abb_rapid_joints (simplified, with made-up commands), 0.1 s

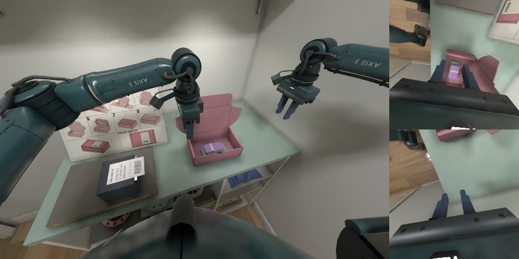R joints 115 58 -113 85 -77 90 -77, 499 -374 201, 0 0 -100, 98 19 0, 30. L joints 92 13 -81 92 -88 100 -1, 435 -5 193, 1 1 -100, 98 19 1, 39. Torso joints 362. Base. Camera 112 -6 495, 73 -5 -68, -7 -100 0
T_ROB_R: MoveAbsJ [115.2,57.6,-113.2,84.9,-76.8,89.6,-76.5], v10, fine, tool0;
T_ROB_R: g_MoveTo 29.7;
T_ROB_L: MoveAbsJ [91.9,13.0,-80.8,91.5,-88.5,99.9,-0.6], v10, fine, tool0;
T_ROB_L: g_MoveTo 39.4;
Set_torso [361.7];
Set_base [0.0,0.0,0.0];

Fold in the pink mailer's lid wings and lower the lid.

T_ROB_L: MoveAbsJ [91.9,12.9,-80.7,91.0,-88.1,100.1,-0.9], v20, fine, tool0;
T_ROB_L: g_MoveTo 36.4;
Set_base [-0.1,-0.1,0.0];
